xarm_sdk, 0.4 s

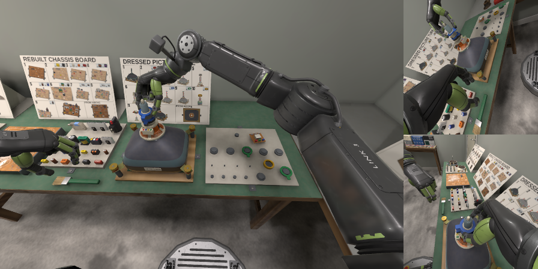R 470 187 236, -45 26 -86, 50 87 0, 25, tips 15 18 124, 15 72 125, 7 44 68, -10 41 60, -22 41 55. L 305 390 169, 1 1 -100, -70 71 0, 41, tips 15 -19 124, 24 -75 125, 7 -75 125, -10 -40 66, -22 -40 59. Base. Head 2 47. Camera 101 6 524, 68 2 -73, 3 -100 0
right.set_servo_cartesian([470.2, 187.4, 236.4, 179.9, -31.1, 150.3])
right.set_gripper_position(224)
right.move_thumb(15.3, 17.7, 124.1)
right.move_index(14.8, 72.3, 125.2)
right.move_middle(6.6, 43.8, 67.7)
right.move_ring(-9.6, 41.5, 60.1)
right.move_little(-21.6, 40.5, 54.5)
left.set_servo_cartesian([305.1, 389.5, 168.9, -180.0, 0.6, -135.5])
left.set_gripper_position(363)
left.move_thumb(14.8, -19.1, 124.3)
left.move_index(23.6, -75.0, 125.3)
left.move_middle(6.7, -75.1, 125.1)
left.move_ring(-10.0, -39.9, 65.7)
left.move_little(-21.6, -39.6, 59.2)
base.move(0.0, 0.0, 0.0)
head.move(1.8, 47.0)

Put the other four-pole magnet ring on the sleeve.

right.set_servo_cartesian([470.2, 187.5, 225.5, 179.9, -31.1, 150.3])
right.set_gripper_position(94)
right.move_thumb(15.5, 22.0, 124.1)
right.move_index(15.8, 67.4, 124.7)
right.move_middle(6.7, 43.8, 67.7)
right.move_ring(-9.7, 41.7, 60.1)
right.move_little(-21.4, 40.5, 54.6)
left.set_servo_cartesian([305.1, 389.5, 168.9, -179.9, 0.6, -135.5])
left.move_thumb(14.8, -18.9, 124.3)
left.move_index(23.5, -75.1, 125.2)
left.move_middle(6.7, -75.2, 125.1)
left.move_little(-21.6, -39.7, 59.0)
